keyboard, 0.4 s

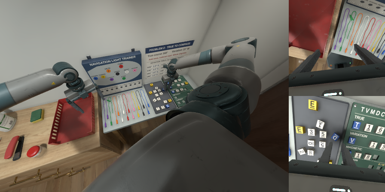R 211 692 583, 0 100 0, 93 0 36, 33. L -326 528 312, 0 100 0, 74 0 67, 128. Base. Camera 750, 0 81 58, 100 0 0

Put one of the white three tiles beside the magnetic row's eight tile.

R> a76 f2 s5 q1
